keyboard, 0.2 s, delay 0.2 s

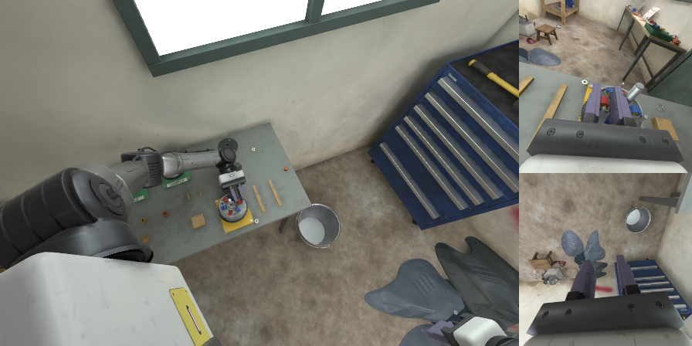R 329 471 -108, 0 100 1, -44 -1 90, 35. L -81 814 271, 35 19 -92, -92 -13 -38, 17. Base. Head 54 65. Camera 899, 0 91 42, 100 0 0

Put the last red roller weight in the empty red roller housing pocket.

L> z3
